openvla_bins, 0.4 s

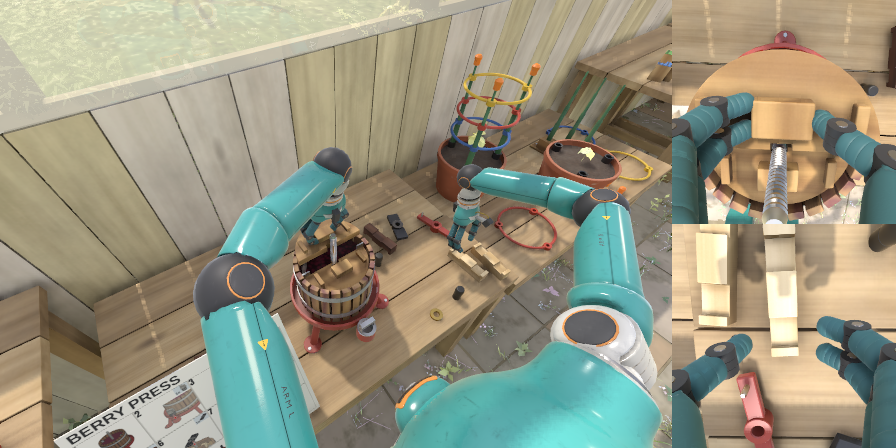R 411 57 1016, 16 79 59, -81 45 -38, 49, tips 0 -33 145, 12 33 147, -12 33 147. L -31 18 786, -10 53 84, 84 -41 36, 41, tips 0 28 145, 12 -30 146, -12 -30 146. Base. Camera 905, -1 -66 -75

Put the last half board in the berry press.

128 128 128 128 128 128 99 128 128 128 128 128 128 128 128 128 132 139 126 130 128 128 52 128 128 128 128 128 128 128 128 128 128 128 128
